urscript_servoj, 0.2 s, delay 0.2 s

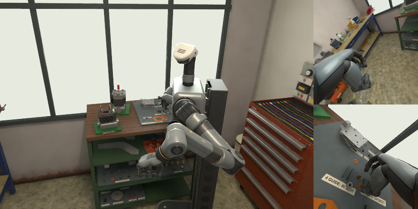R joints -41 13 34 124 5 -71 49, 184 -614 41, -1 -1 -100, 24 -97 1, 9, tips 17 28 108, 26 65 109, 6 43 75, -13 41 67. L joints -48 37 77 138 98 -92 -20, 220 510 284, 0 0 -100, -98 19 0, 10, tips 18 -28 107, 26 -65 109, 6 -44 75, -13 -40 67. Torso joints 727. Camera 156 1247 957, 5 -90 -43, -100 -6 2
servoj([-0.7106, 0.2194, 0.5878, 2.1657, 0.0838, -1.2308, 0.8590]) # right
rq_move(231) # right
set_thumb([0.017, 0.028, 0.108]) # right
set_index([0.026, 0.065, 0.109]) # right
set_middle([0.006, 0.043, 0.075]) # right
set_ring([-0.013, 0.041, 0.067]) # right
servoj([-0.8308, 0.6455, 1.3520, 2.4166, 1.7174, -1.6114, -0.3404]) # left
rq_move(228) # left
set_thumb([0.018, -0.028, 0.107]) # left
set_index([0.026, -0.065, 0.109]) # left
set_middle([0.006, -0.044, 0.075]) # left
set_ring([-0.013, -0.040, 0.067]) # left
set_torso([0.727])

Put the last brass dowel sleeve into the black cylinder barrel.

servoj([-0.6940, 0.2110, 0.5663, 2.1275, 0.0569, -1.1993, 0.8632]) # right
rq_move(230) # right
set_index([0.026, 0.064, 0.109]) # right
set_middle([0.006, 0.043, 0.074]) # right
set_thumb([0.018, -0.028, 0.108]) # left
set_index([0.025, -0.065, 0.109]) # left
set_middle([0.006, -0.044, 0.074]) # left
